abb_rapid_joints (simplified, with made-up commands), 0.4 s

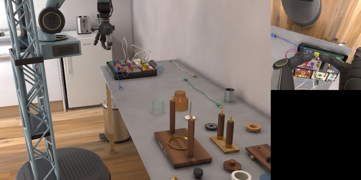R joints 9 26 40 139 -33 25 -32, 430 203 198, -2 5 -100, -2 100 5, 20, tips 0 -23 158, 30 125 157, 0 21 160, -30 125 156. Torso joints 575. Base. Camera -250 -1659 599, 41 85 -33, 90 -44 -3
MoveAbsJ [9.3,25.6,40.5,138.6,-33.4,24.6,-31.8], v10, fine, tool0;
g_MoveTo 19.9;
Set_thumb [0.0,-22.7,157.6];
Set_index [30.3,125.1,156.6];
Set_middle [0.0,20.5,159.8];
Set_ring [-30.3,125.1,156.4];
Set_torso [575.2];
Set_base [0.0,0.0,0.0];

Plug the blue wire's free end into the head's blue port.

MoveAbsJ [19.9,29.1,42.5,138.4,-32.1,33.0,-63.6], v200, fine, tool0;
g_MoveTo 19.3;
Set_thumb [0.0,-21.7,158.1];
Set_index [30.3,124.7,157.0];
Set_middle [0.0,20.6,159.7];
Set_ring [-30.3,125.2,156.3];
Set_base [0.1,0.0,0.0];
